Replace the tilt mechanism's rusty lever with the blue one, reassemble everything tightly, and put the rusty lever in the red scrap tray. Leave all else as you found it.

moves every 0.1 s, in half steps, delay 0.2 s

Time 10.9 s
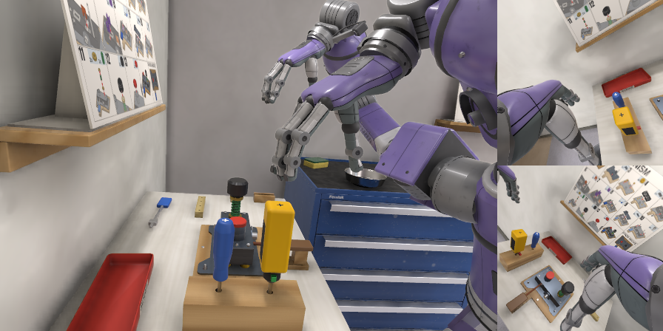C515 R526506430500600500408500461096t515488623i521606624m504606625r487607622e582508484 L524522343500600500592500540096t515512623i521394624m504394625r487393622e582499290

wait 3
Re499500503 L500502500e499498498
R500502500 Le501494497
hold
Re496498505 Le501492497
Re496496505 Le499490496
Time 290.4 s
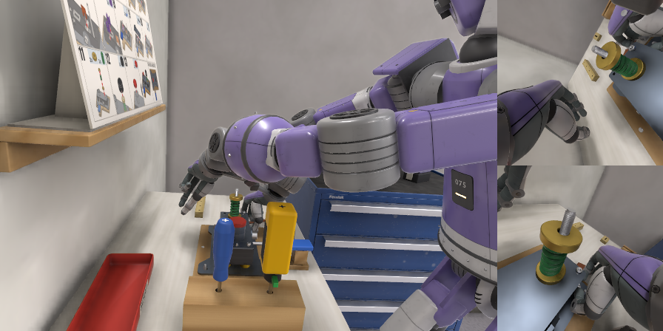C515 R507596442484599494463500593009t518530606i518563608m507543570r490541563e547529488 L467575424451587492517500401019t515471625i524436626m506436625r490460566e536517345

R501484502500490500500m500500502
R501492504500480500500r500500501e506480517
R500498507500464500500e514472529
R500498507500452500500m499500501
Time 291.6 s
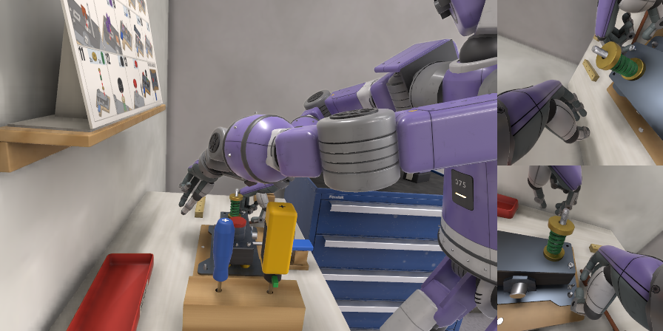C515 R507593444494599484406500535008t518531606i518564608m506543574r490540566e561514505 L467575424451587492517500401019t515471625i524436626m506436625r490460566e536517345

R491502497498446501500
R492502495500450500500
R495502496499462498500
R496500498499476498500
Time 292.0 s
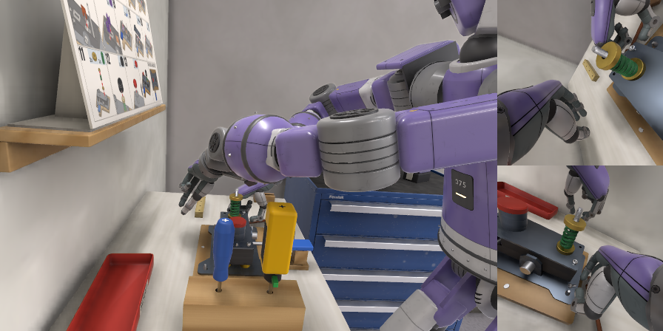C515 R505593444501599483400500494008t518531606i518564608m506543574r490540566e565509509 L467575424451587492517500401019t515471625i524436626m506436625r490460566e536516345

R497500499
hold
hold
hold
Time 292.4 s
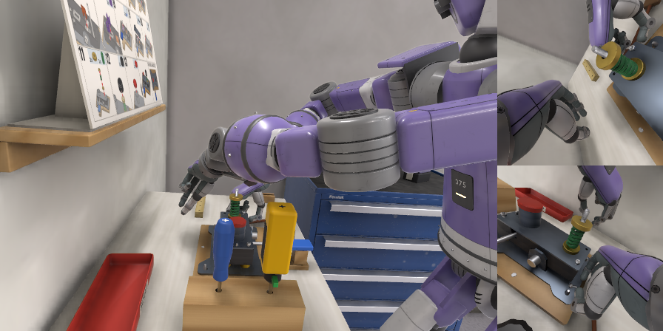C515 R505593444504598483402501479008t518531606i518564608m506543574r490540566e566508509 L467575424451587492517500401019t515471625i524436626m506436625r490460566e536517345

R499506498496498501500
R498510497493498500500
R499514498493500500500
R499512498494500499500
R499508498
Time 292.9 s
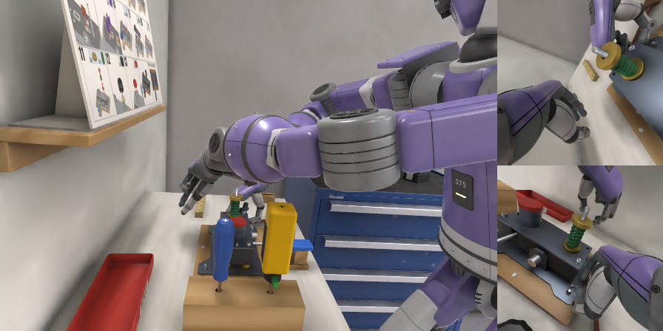C515 R505595443504598480402500478008t518531606i518564608m506543574r490540566e566508509 L467575424451587492517500401019t515471625i524436626m506436625r490460566e536517345

R499506498
hold
hold
hold
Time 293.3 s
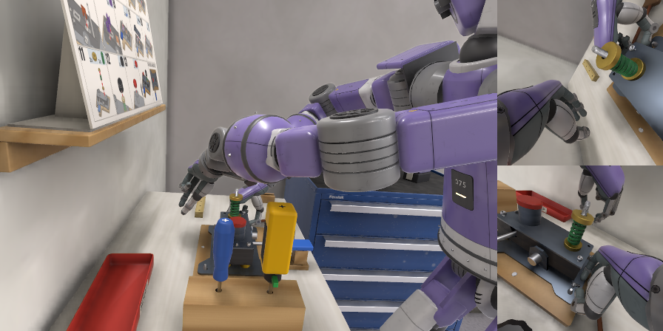C515 R504597443505597478402500478008t518531606i518564608m506543574r490540566e565509509 L467575424451587492517500401019t515471625i524436626m506436625r490460566e536517345

hold
R500502500
hold
R500502500
R500502500
R502504499
Ri500499500
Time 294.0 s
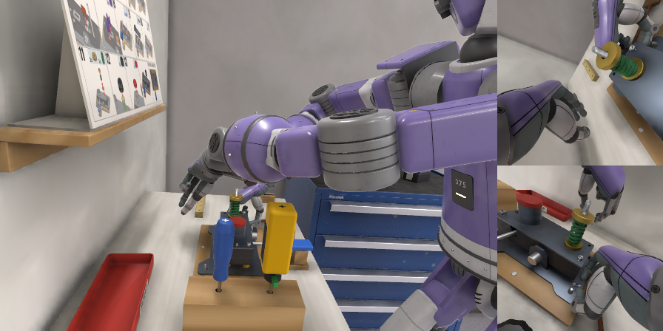C515 R505597443505597478402500478008t518531606i518564608m506543574r490540566e565509509 L467575424451587492517500401019t515471625i524436626m506436625r490460566e536517345

hold
hold
R499502498497502499500
R501502497494502499500
R501502497t500499501
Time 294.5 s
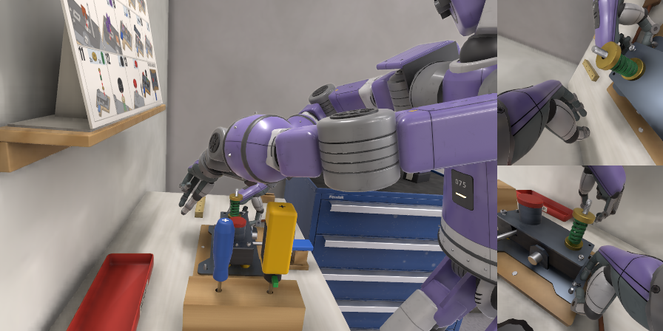C515 R505597443505597478402500478007t517531606i518563608m506543574r490540566e565509508 L467575424451587492517500401019t515471625i524436626m506436625r490460566e536517345

R501502497496500498500
R500502500499500498500
R500502500
hold
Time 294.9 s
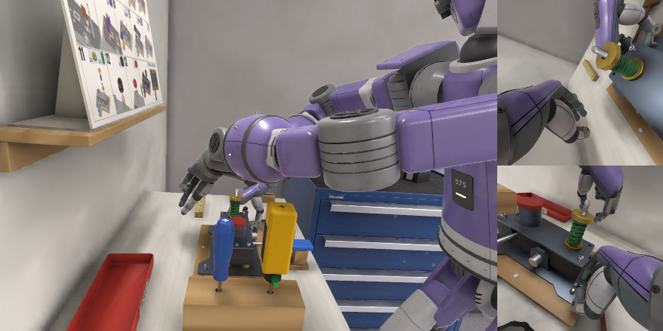C515 R505597442505597475402500479007t517531606i518563608m506543574r490540566e565510509 L467575424451587492517500401019t515471625i524436626m506436625r490460566e536517345

hold
Rt500504500i501495500
hold
Rt500504500i500495500
Ri500495500
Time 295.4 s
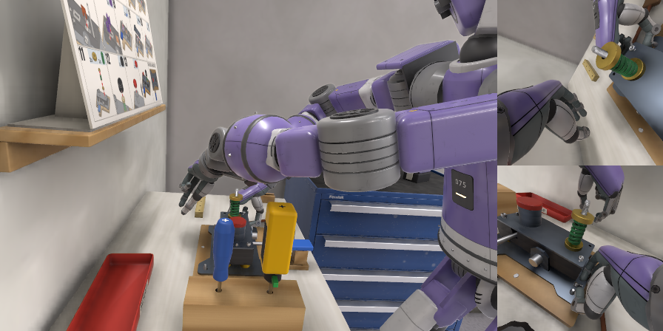C515 R505597442505597475402500478005t518532606i518561608m506543574r490540566e565510508 L467575424451587492517500401019t515471625i524436626m506436625r490460566e536517345

Rt500502500i500495500
Rt500502500i501495500
Rt500502500i501495500
Rt500503500
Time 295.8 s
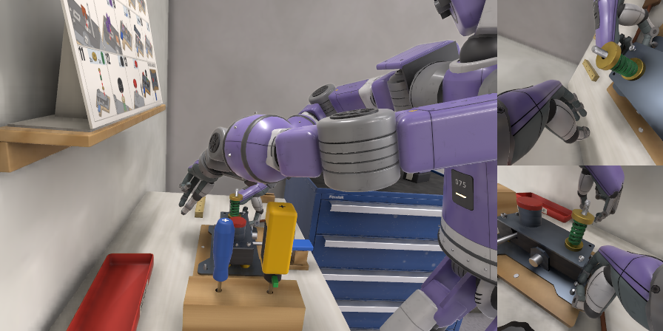C515 R505597442505597475402500478000t518536606i519555608m506543574r490540566e565510508 L467575424451587492517500401019t515471625i524436626m506436625r490460566e536517345

hold
Rt500499500i500499499
Rt500501498i500496497m500500498r500500498
Rt500502498m501500497r500500497
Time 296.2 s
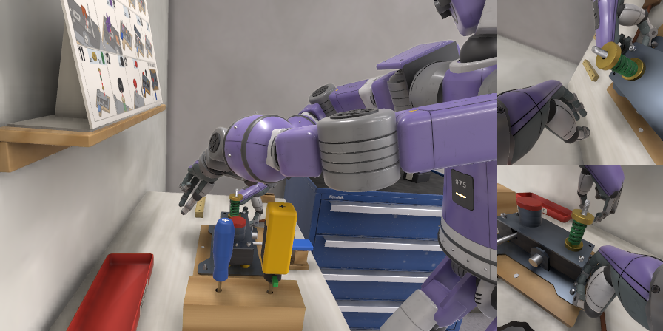C515 R505597442505597475402500479000t518538606i519552608m506543574r490540566e565510508 L467575424451587492517500401019t515471625i524436626m506436625r490460566e536517345

Rt500503499m501500497
Ri500497499m500500497r500500497
Rt500501500i500498499m500500497r500500497
Rm500500497r500501498
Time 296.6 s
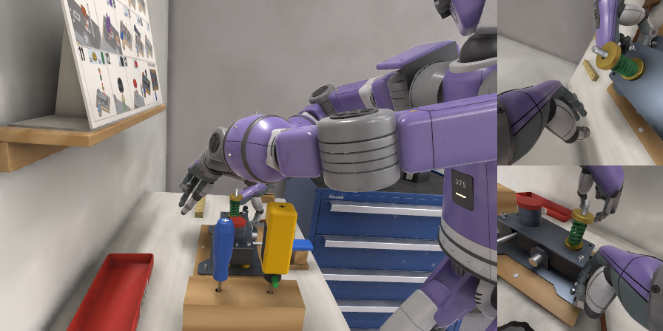C515 R505597442505597475402500479000t518537605i519551607m507543571r490540563e565510508 L467575424451587492517500401019t515471625i524436626m506436625r490460566e536517345

Rm500501498
Rt500502500i500497499r500501499
R499500506t500503499m500501499
R498500508i501496498m500500499r500501498
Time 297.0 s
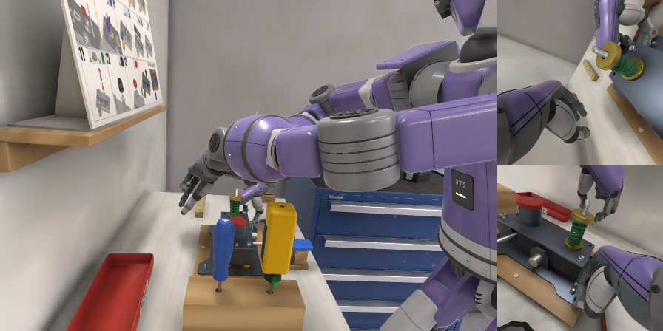C515 R505597442505597475402500479000t518537606i519551608m507544568r490541560e565510508 L467575424451587492517500401019t515471625i524436626m506436625r490460566e536517345

R498498508t500504499m500500498
R499496506t500503499
R499494503t500502499i500497498m499500500r500499501
Rm500500501
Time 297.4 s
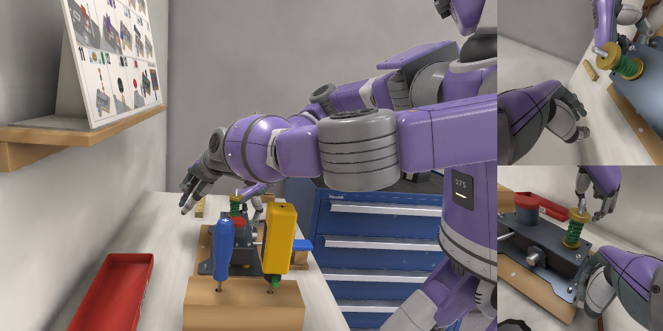C515 R504597443506597475402500479000t518537606i520551608m507544566r490542558e566509509 L467575424451587492517500401019t515471625i524436626m506436625r490460566e536517345

R500498500m500500502
Rr500500501
hold
hold
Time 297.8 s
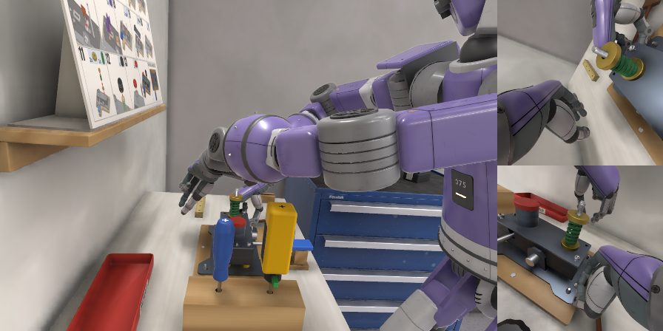C515 R504596444505597475402500479000t517537606i519551608m507544567r490541560e566509509 L467575424451587492517500401019t515471625i524436626m506436625r490460566e536517345

R499496503
R498490504
R495486508500498500500
R496486512503496501500
R493488519504492502500
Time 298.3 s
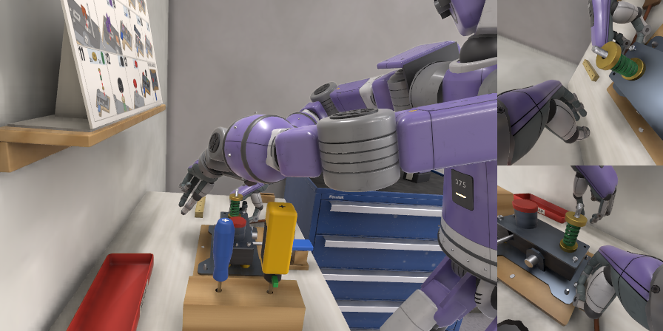C515 R504595444505597475402500479000t517537606i519551608m507544567r490541560e566508509 L467575424451587492517500401019t515471625i524436626m506436625r490460566e536517345

R489490524504490502500
R487494532506486501500
R485498536508482502500
R483500540512478504500
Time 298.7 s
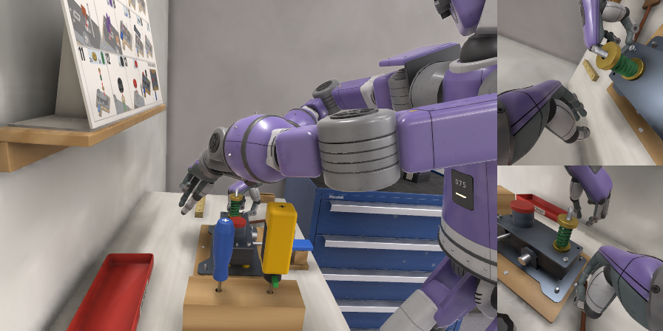C515 R502592449506597478404500473000t517537606i519551608m507544567r490541560e568506510 L467575424451587492517500401019t515471625i524436626m506436625r490460566e536517345

R482502543513474506500
R482506545513472506500
R482510545513470506500
R483512540512470507500
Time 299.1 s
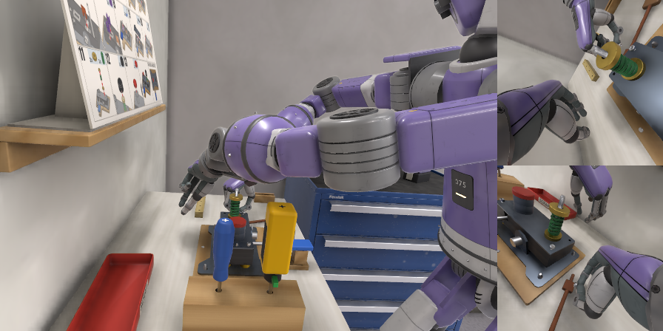C515 R499593458506599487410500457000t517537606i519551608m507544567r490541560e568503511 L467575424451587492517500401019t515471625i524436626m506436625r490460566e536517345

R485516539510470508500
R489518534509474506500
R491518527508476505500t500503499
R493516519505482504500r500500499
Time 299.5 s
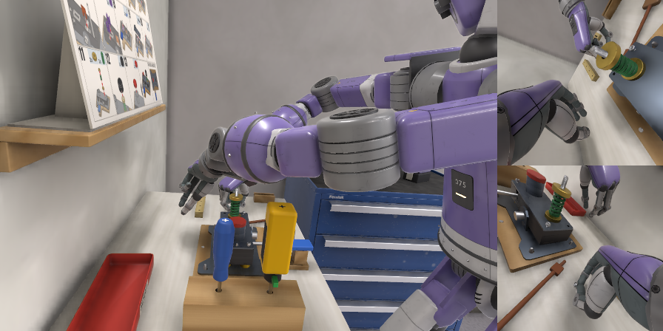C515 R495596467503600496421500439000t517537606i519551608m507544567r490541560e566503510 L467575424451587492517500401019t515471625i524436626m506436625r490460566e536517345

R495516515503486505500t500502499
R498514511
R498510508r500500501
R499506503
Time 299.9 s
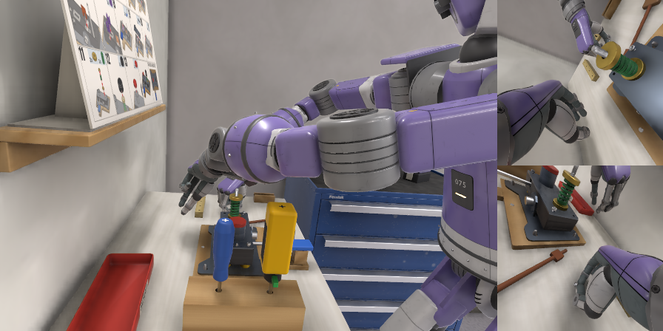C515 R494599471500600500428500430000t517537606i519551608m507544567r490541559e565506509 L467575424451587492517500401019t515471625i524436626m506436625r490460566e536517345

R500506500
hold
hold
hold
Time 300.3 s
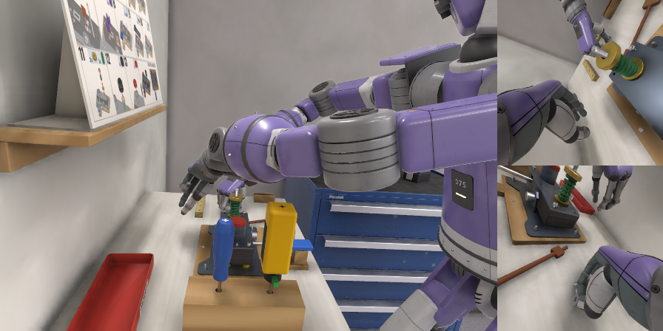C515 R494600471500600500428500430000t517537606i519551608m507544567r490541560e564507509 L467575424451587492517500401019t515471625i524436626m506436625r490460566e536516345

R500502500
Ri500498499
Rt500501500i500499500
Rt500499500i500501500
